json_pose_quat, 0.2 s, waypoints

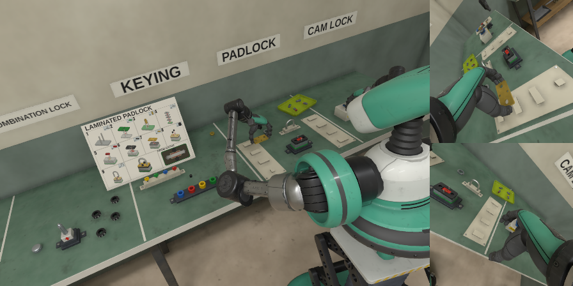R 463 -202 1021, 0 -1 -100, 98 19 0, 82, tips 15 -2 124, 24 95 125, 7 95 125, -10 40 66, -22 39 59. L 542 202 950, 1 0 -100, -20 98 0, 63, tips 15 -7 125, 24 -85 126, 6 -85 125, -10 -42 57, -22 -41 51. Camera -357 510 1701, 78 -9 -62, -22 -97 -13
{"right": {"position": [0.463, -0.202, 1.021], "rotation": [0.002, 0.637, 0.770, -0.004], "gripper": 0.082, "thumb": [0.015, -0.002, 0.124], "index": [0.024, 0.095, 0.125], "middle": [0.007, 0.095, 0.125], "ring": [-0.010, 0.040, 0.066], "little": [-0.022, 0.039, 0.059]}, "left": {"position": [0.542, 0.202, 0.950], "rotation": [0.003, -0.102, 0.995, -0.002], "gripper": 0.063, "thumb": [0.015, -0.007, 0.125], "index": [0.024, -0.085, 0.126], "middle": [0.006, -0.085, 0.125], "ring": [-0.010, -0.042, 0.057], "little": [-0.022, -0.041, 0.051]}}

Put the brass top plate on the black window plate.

{"right": {"middle": [0.007, 0.096, 0.125], "little": [-0.021, 0.040, 0.059]}, "left": {"position": [0.534, 0.152, 0.959], "rotation": [0.002, -0.101, 0.995, -0.002], "gripper": 0.048, "thumb": [0.015, -0.025, 0.124], "index": [0.023, -0.076, 0.125], "middle": [0.006, -0.076, 0.124], "ring": [-0.010, -0.042, 0.056], "little": [-0.022, -0.042, 0.051]}}
